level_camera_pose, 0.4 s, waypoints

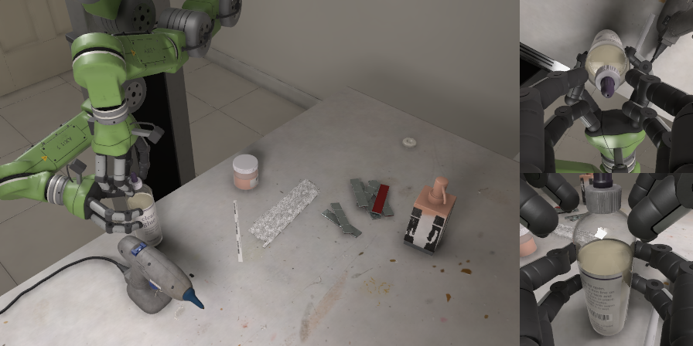R -240 684 691, 98 18 -12, -12 0 -99, 43, tips 18 -29 146, 18 29 146, -18 30 146, -18 -30 146. L -255 615 696, 0 100 0, -26 0 -97, 34, tips 18 25 147, 18 -25 147, -18 -25 147, -18 25 147. Camera 782, 0 65 76, 100 0 0
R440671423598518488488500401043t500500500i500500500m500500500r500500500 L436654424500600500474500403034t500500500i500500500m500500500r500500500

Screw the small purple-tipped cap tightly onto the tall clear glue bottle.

R440671423598518488488500401028t500524492i500468488m500468489r500533486 L436654423500600500500500400034
